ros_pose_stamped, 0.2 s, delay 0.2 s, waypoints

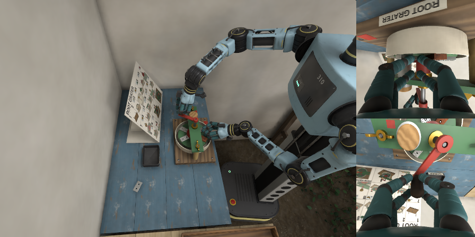R 568 -97 213, 25 6 -97, -21 98 0, 10, tips 18 -13 131, 19 13 131, -19 13 131, -19 -13 131. L 427 -73 67, 86 -19 -47, 22 98 0, 4, tips 18 10 132, 19 -10 131, -19 -10 131, -19 10 131. Base. Camera 561 535 959, 2 -61 -79, -100 -6 2
right_pose: {position: {x: 0.5685, y: -0.0970, z: 0.2131}, orientation: {x: -0.105, y: 0.986, z: 0.015, w: 0.127}}
right_gripper: {position: 0.0101}
right_thumb: {thumb_x: 0.0181, thumb_y: -0.0129, thumb_z: 0.1307}
right_index: {index_x: 0.0186, index_y: 0.0134, index_z: 0.1314}
right_middle: {middle_x: -0.0186, middle_y: 0.0127, middle_z: 0.1313}
right_ring: {ring_x: -0.0186, ring_y: -0.0131, ring_z: 0.1311}
left_pose: {position: {x: 0.4268, y: -0.0731, z: 0.0668}, orientation: {x: 0.096, y: 0.853, z: -0.056, w: 0.510}}
left_gripper: {position: 0.0038}
left_thumb: {thumb_x: 0.0184, thumb_y: 0.0104, thumb_z: 0.1316}
left_index: {index_x: 0.0186, index_y: -0.0096, index_z: 0.1310}
left_middle: {middle_x: -0.0186, middle_y: -0.0098, middle_z: 0.1312}
left_ring: {ring_x: -0.0186, ring_y: 0.0098, ring_z: 0.1309}
base: {forward: 0.0000, left: 0.0000, turn_left: 0.000}

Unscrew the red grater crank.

right_pose: {position: {x: 0.5758, y: -0.0646, z: 0.2124}, orientation: {x: -0.108, y: 0.985, z: 0.013, w: 0.132}}
right_gripper: {position: 0.0096}
right_thumb: {thumb_x: 0.0189, thumb_y: -0.0124, thumb_z: 0.1314}
right_index: {index_x: 0.0186, index_y: 0.0127, index_z: 0.1313}
right_middle: {middle_x: -0.0186, middle_y: 0.0119, middle_z: 0.1312}
right_ring: {ring_x: -0.0186, ring_y: -0.0137, ring_z: 0.1312}
left_pose: {position: {x: 0.4262, y: -0.0740, z: 0.0654}, orientation: {x: 0.093, y: 0.855, z: -0.059, w: 0.507}}
left_gripper: {position: 0.0001}
left_thumb: {thumb_x: 0.0194, thumb_y: 0.0068, thumb_z: 0.1304}
left_index: {index_x: 0.0186, index_y: -0.0098, index_z: 0.1312}
left_ring: {ring_x: -0.0186, ring_y: 0.0101, ring_z: 0.1312}
base: {forward: 0.0001, left: 0.0001, turn_left: 0.000}
